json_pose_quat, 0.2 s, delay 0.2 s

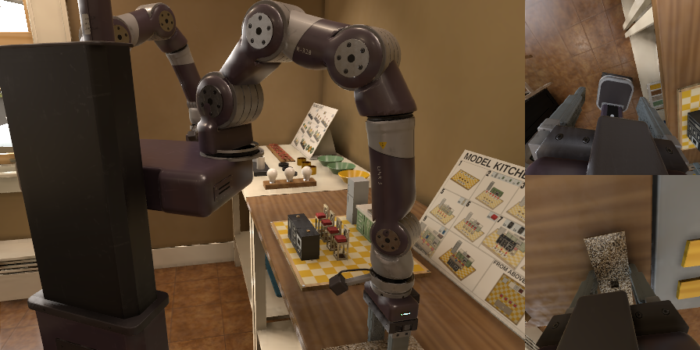R -33 -512 14, 0 0 -100, -86 -50 0, 58. L 452 98 163, 0 0 -100, 0 -100 0, 94. Base. Camera -613 -504 493, 90 33 -28, 34 -94 -2
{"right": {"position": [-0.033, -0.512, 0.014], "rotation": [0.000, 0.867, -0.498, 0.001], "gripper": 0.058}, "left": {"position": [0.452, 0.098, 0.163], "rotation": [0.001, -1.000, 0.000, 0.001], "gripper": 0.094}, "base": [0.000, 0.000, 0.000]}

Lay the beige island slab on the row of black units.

{"right": {"position": [-0.006, -0.493, 0.061], "rotation": [-0.003, 0.895, -0.447, -0.002], "gripper": 0.045}}
